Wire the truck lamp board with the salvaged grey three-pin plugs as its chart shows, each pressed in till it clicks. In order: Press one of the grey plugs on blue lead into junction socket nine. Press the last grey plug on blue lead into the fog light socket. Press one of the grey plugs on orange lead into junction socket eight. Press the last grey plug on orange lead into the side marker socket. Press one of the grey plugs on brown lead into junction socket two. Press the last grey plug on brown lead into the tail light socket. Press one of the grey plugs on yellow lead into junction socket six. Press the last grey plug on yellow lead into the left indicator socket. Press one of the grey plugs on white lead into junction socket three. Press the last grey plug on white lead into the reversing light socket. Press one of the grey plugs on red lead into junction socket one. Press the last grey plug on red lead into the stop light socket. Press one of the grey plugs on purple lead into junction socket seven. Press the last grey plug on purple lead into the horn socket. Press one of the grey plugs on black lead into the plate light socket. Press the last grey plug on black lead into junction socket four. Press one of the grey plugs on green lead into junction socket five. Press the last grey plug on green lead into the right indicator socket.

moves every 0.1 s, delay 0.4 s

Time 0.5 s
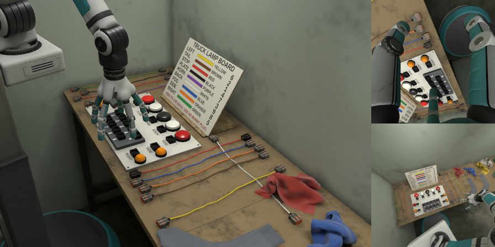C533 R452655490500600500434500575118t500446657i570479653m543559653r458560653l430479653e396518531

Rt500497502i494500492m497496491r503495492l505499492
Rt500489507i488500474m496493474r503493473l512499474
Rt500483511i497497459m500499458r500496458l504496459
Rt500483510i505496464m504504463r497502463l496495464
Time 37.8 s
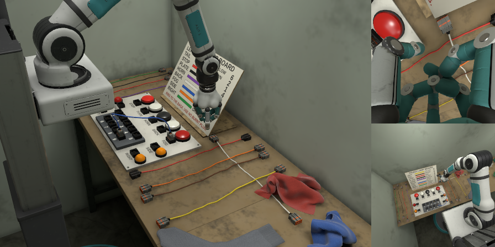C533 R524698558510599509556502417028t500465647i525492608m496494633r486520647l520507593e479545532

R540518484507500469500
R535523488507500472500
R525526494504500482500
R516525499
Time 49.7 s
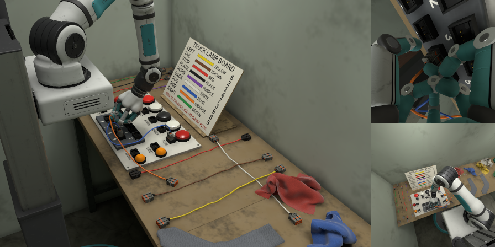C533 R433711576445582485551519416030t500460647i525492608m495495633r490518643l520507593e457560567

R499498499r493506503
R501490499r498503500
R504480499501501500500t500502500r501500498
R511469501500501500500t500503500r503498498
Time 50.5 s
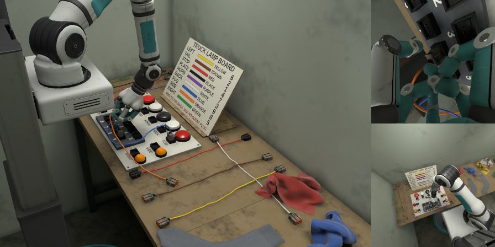C533 R434707576445582485551519416032t500462647i525492608m495495633r484521648l520507593e457556565

R538496491502529483500
R539501487501531480500
R540504482499530479500
R537506475496529479500
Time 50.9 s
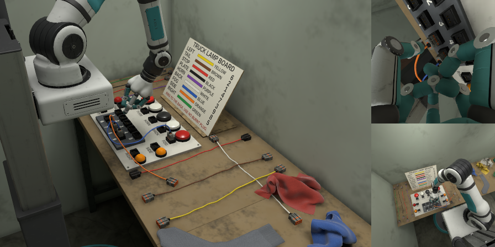C533 R447693577448585493540518410027t500465647i525492608m495495633r487518647l520507593e459544554

R533507469494529478500
R529508461491528477500
R524509454487526477500
R516511450483522476500
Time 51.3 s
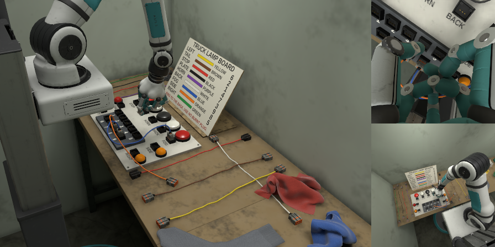C533 R465694572474596513501513401027t500465647i525492608m495495633r487518647l520507593e461536544

R508512447479519475500
R497513446476513476500
R488513448473506477500
R482512454473498478500
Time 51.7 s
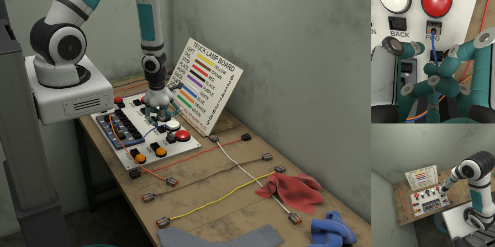C533 R479697556510599503463507407027t500465647i525492608m495495633r487518647l520507593e461535542

R479511462474492480500
R481513467476488483500
R486515469479486486500
R495518475486489491500
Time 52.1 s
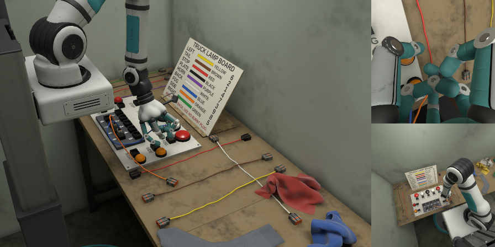C533 R480703530544581462445491417027t500465647i525492608m495495633r487518647l520507593e456554564

R503522482494495496500
R506517490
R503507496
hold
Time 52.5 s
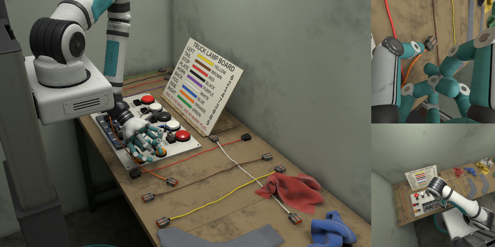C533 R474707517566556450455476414027t500465647i525492608m495495633r487518647l520507593e443576580

hold
Rr499502500
hold
hold
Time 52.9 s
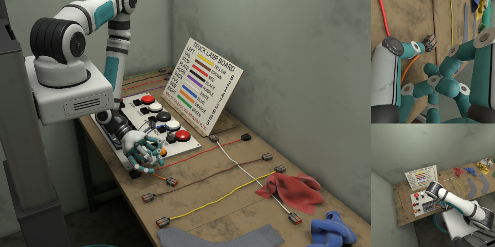C533 R475714513570551450457473414027t500465647i525492608m495495633r487518647l520507593e445589581

Rr499501500
hold
hold
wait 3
R507501494
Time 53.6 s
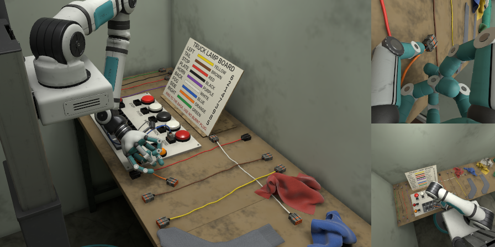C533 R475714513570551450458473413028t500465647i525492608m495495633r486520647l520507593e445589581

R514503489499500499500
R518504487
R518505488500500498500
R516507488
R514510490
R508512494500499499500
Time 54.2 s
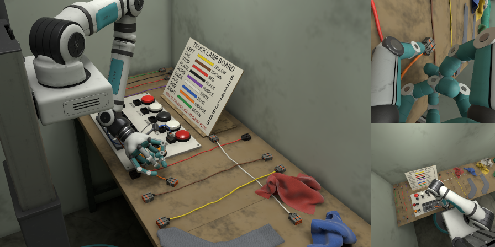C533 R479715510570550449457473414028t500465647i525492608m495495633r486520647l520507593e451590579

R502513497
R500508499
R500503499
hold
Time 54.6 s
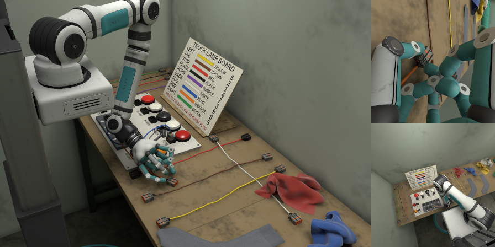C533 R486719506571549449457473414028t500465647i525492608m495495633r486520647l520507593e464595572

hold
Rt500511500r505493500
Rt500511503r507490496
Rt500514500r510486491
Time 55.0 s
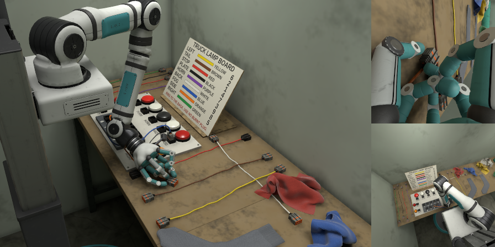C533 R486722506572548450457474414028t500465647i525492608m495495633r486520647l520507593e465599571

Rt500518496r510486491
Rt500521493r508486490
Rt500521493r506485490
Rt500523491
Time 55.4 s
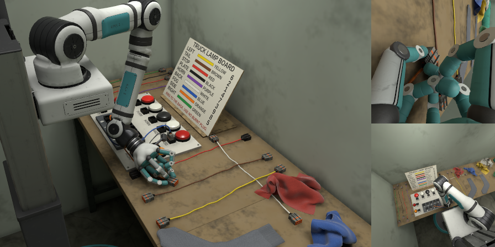C533 R486722506572548450457474414018t500474649i525492608m495495633r490514646l520507593e465599571

Rr504482489
hold
Rr505480488
hold
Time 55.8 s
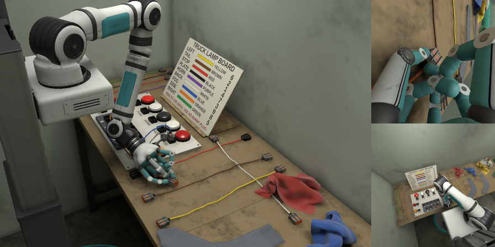C533 R486722506572548450457474414015t500478651i525492608m496495633r494516644l520507593e465599571

hold
R500485499
R500471501501500501500
R503467508505502506500
R506471513510504511500
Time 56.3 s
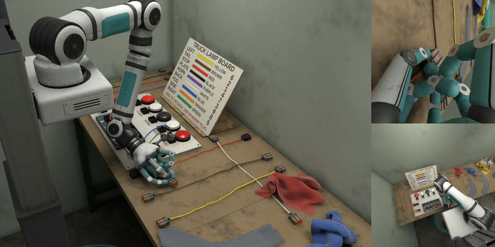C533 R486722506572548450457474414015t500479651i525492608m496495633r493517644l520507593e465599571

R508478513514506516500
R508485511517506520500
R509488513519505522500
R510488518522501524500
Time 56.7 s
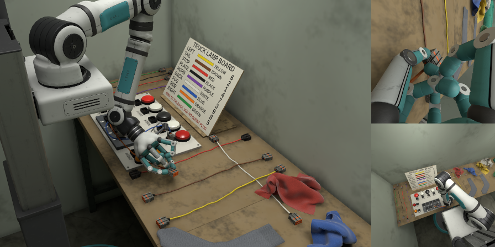C533 R487711508568555451457476413015t500479651i525492608m496495633r493517644l520507593e466586570

R509488522523496526500
R507488522522490527500
R505488522520483527500
R500490521516478526500
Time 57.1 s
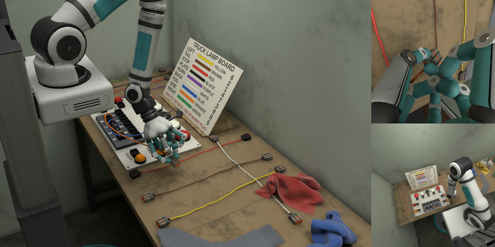C533 R491705517539587470458488410015t500479651i525492608m496495633r493517644l520507593e476549542

R495491521512474524500
R492492520508471523500
R489494518505470522500
R488497515503469521500
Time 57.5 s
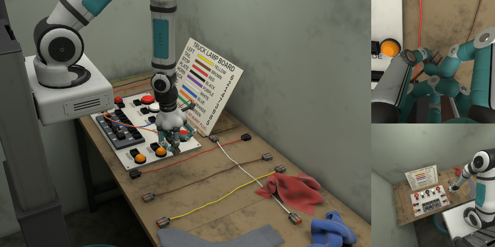C533 R492701526509600498477500403015t500479651i525492608m496495633r494517644l520507593e476538525

R487501514501469520500
R486506514499470518500
R485513517498476513500
R484523523499487506500
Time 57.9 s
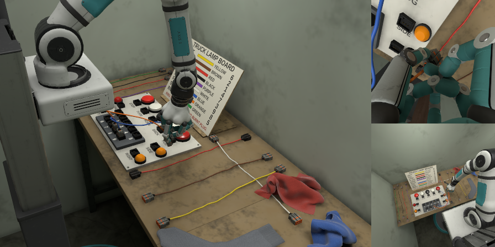C533 R486698535474596504519509402015t500479651i525492608m496495633r493517644l520507593e478539522

R483526527
R484518526
R487508520
R493502510
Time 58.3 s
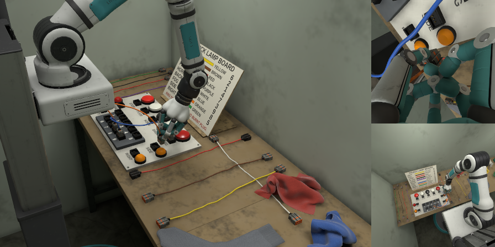C533 R480702542454588488553516417015t500479651i525492608m496495633r493517644l520507593e481549533

hold
hold
hold
hold
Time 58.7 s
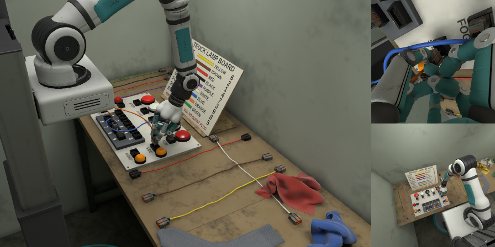C533 R474709552454588487554516417015t500479651i525492608m496495633r493517644l520507593e480556543

hold
hold
hold
hold
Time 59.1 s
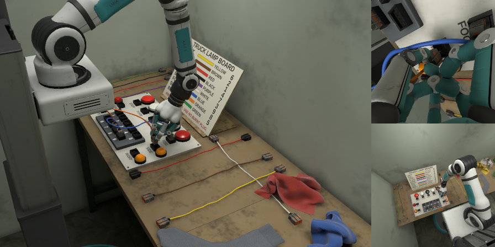C533 R474709552454588488553516417015t500479651i525493608m496495633r493517644l520507593e480556544

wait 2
R500503500501500501500
R500507500
R500507499501500500500
R500505499
R500505498
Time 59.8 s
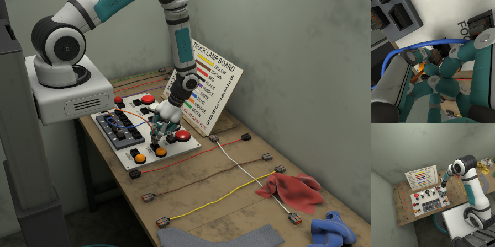C533 R474709552454588488553517417015t500479651i525493608m496495633r493517644l520507593e480557544

R499505498500501500500
R499504498502501497500
R499503498503500494500
R499503497504500496500
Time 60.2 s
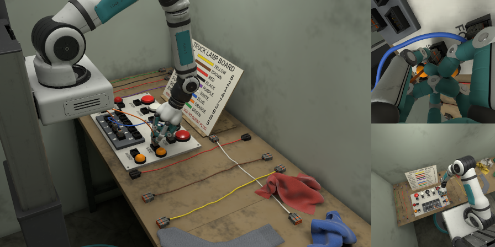C533 R474712553454588489553518417015t500479651i524491607m496495633r493517644l520507593e481558544

R500504497504501500500
R499505500498501499500
R498506502492500497500
R499507500498500500500
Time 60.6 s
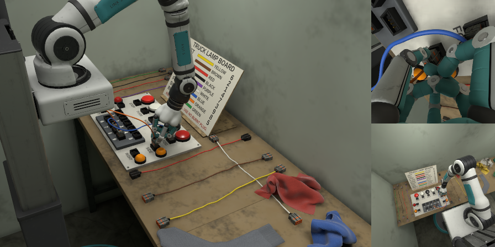C533 R474713553458591493554518418015t500479651i524490607m496495633r493517644l520507593e480557543

R500508496506501504500
R499508498501501501500
R498508501492501497500
R499508500498501500500
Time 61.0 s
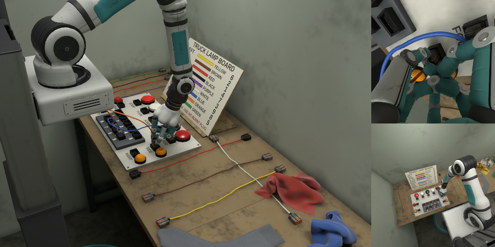C533 R474714553461592491555515418015t500479651i524491607m496494633r492517644l520507593e479557545

R500508496507500504500
R499508498501500501500
R497507502491501496500
R497507501493501498500
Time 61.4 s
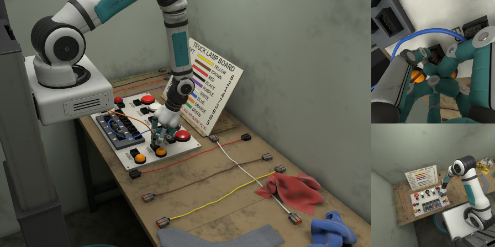C533 R474715553461592491555515418015t500479651i524490607m495494632r492517644l520507593e480558545

R499507498500501502500
R500507497502501503500
R499507498
hold
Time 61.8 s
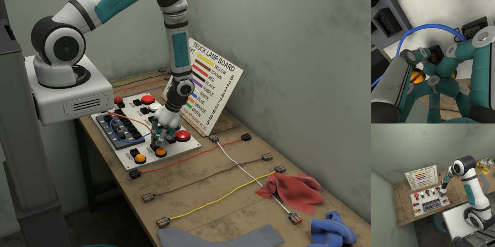C533 R474715553463592491555514418015t500480651i524491606m495494633r492518644l520507593e480558545

hold
R499502498
R499499498
R499497498
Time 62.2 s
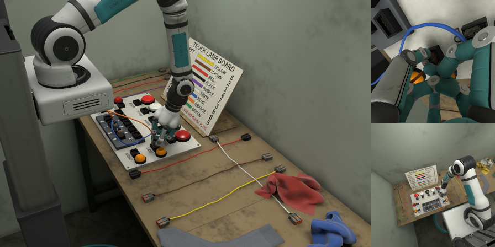C533 R474715553461592494555518418015t500480651i524490606m496494632r492518644l520507593e481558544

R499496498
hold
hold
hold
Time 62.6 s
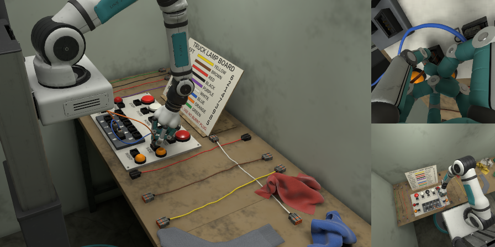C533 R474715553461592494555518418015t500480651i524490607m496494633r492518644l520507593e481558544

Rt500501497r497501499
Rt500489499r495506499
Rt500488499r495506499
Rt500486499r495506499
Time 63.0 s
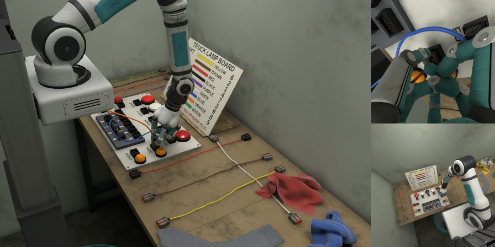C533 R474714553461592493555518418015t500480651i524490607m496495633r493518644l520507593e480557544

Rt500485499r497502502
Rt500491498r498498503
Rt500501497r499495502
Rt500507497r500496501
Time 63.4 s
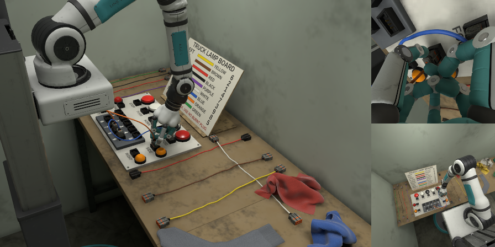C533 R474714552460592493554518418024t500472650i524491607m496495633r489522643l520507593e480557543

hold
Rr500499501
hold
Rt500499501
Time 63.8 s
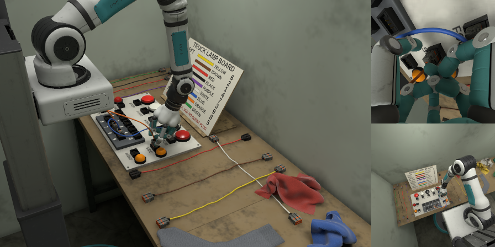C533 R474714552460592493554517418033t500460648i524491607m496495633r486523646l520507593e480557543

hold
R500499499
R501491499
R502481499
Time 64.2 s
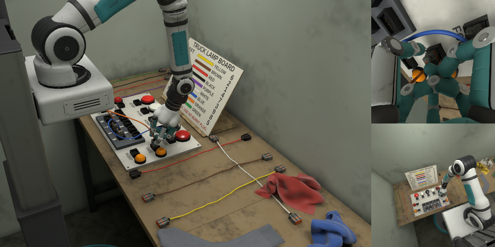C533 R474714552460592493554517418028t500466646i524491607m496495633r486520647l520507593e480557543

R507469500
R514460501
R524461497501500494500
R534467493503499487500
R542478488505498481500
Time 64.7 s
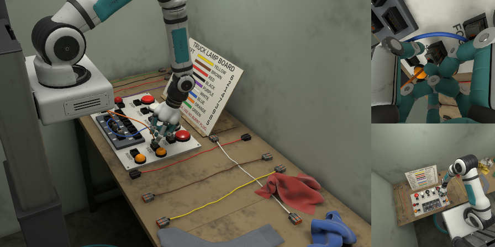C533 R475708553460591493554517418028t500465647i525492608m496495633r486520647l520507593e477550541

R547488485507498476500
R548494484507498474500
R548497484507498474500
R548499484507498475500
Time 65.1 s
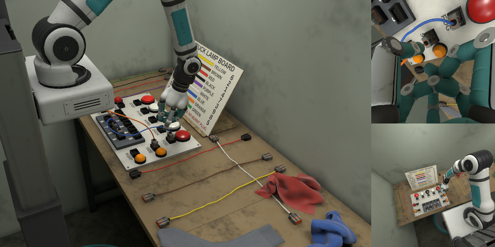C533 R485694552469595495556514418028t500465647i525492608m496495633r486520647l520507593e472540534

R547499483507498476500
R547501483507498476500
R548503483508498476500
R549507482508499476500
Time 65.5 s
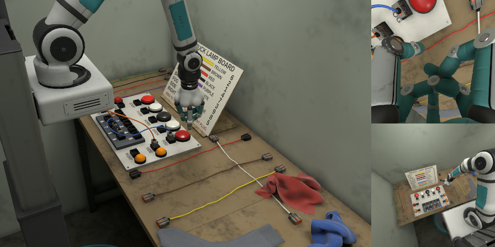C533 R507691546505600505561501421028t500465647i525492608m496495633r486520647l520507593e471533526

R548512483508499477500
R546520484508499478500
R543527485508499479500
R539532487508499481500
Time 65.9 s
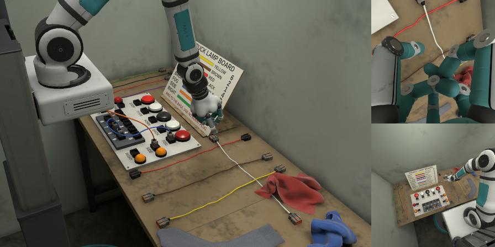C533 R530691539539591516561487422028t500465647i525492608m496495633r486520647l520507593e477536519

R534535491507499483500
R525533496504499489500
R515527501
R507516502
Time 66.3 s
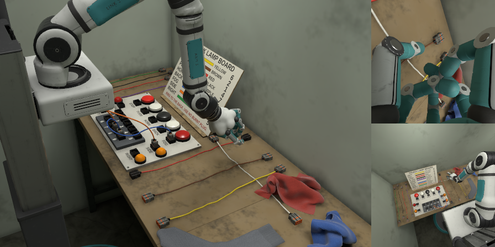C533 R551698533565571526557478421028t500465647i525492608m496495633r486520647l520507593e491554513

hold
hold
hold
R507506505501503499500
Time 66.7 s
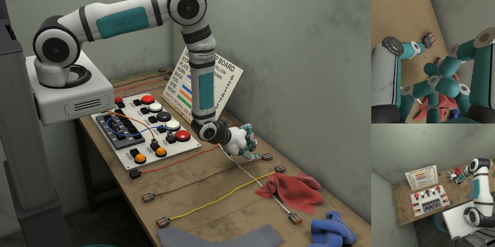C533 R563711531575558532554474420028t500465647i525492608m496495633r486520647l520507593e500574509

R514513510502505499500
R517516511501505499500
R517515511501505499500
R517512509
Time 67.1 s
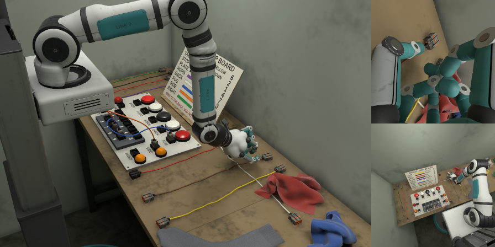C533 R564713532575558532554474420028t500465647i525492608m496495633r486520647l520507593e500576510

R515508507
R509504503
hold
R499499499
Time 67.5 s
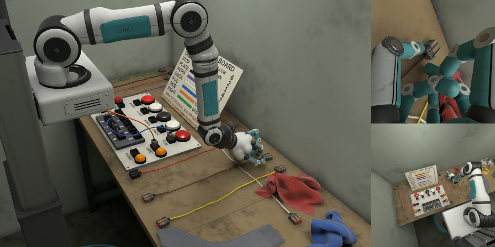C533 R571720536578556527547475415028t500465647i525492608m496495633r486520647l520507593e501585515

hold
Rt500511500r504493500
Rt500511503r507489496
Rt500514501r510486491
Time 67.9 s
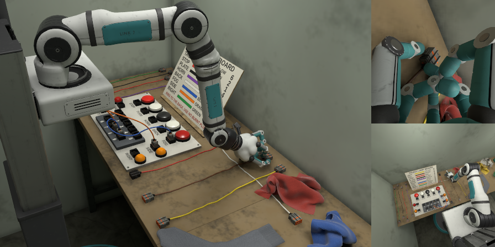C533 R576722538578556527547475415028t500465647i525492608m496495633r486520647l520507593e501588516

Rt500517497r510487491
Rt500521493r509487490
Rt500523492r506485490
Rt500522491r504482490
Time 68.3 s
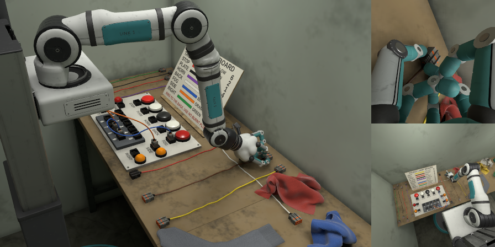C533 R576722538578556527547475415018t500473649i525492608m496495633r490514646l520507593e501588516

Rt500520491r503481489
Rt500519491r504480489
hold
hold
